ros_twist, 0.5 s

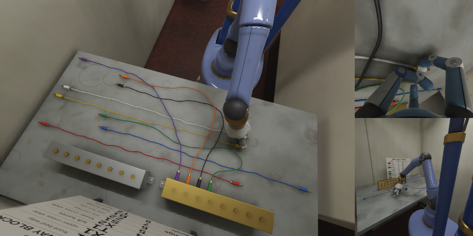R 460 117 -2, -1 38 -93, -3 93 38, 29, tips 0 28 100, 18 10 132, -17 10 132. Base. Camera 706 -96 676, -34 -9 -94, -30 95 2

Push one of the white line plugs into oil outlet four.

twist: {linear: {x: 0.000, y: 0.000, z: 0.004}, angular: {x: 0.00, y: 0.00, z: 0.00}}
gripper: {position: 0.029}
thumb: {thumb_x: 0.000, thumb_y: 0.000, thumb_z: 0.004}
index: {index_x: 0.000, index_y: 0.000, index_z: 0.000}
middle: {middle_x: 0.000, middle_y: 0.000, middle_z: 0.000}
cmd_vel: {linear: {x: 0.000, y: 0.000}, angular: {z: 0.000}}
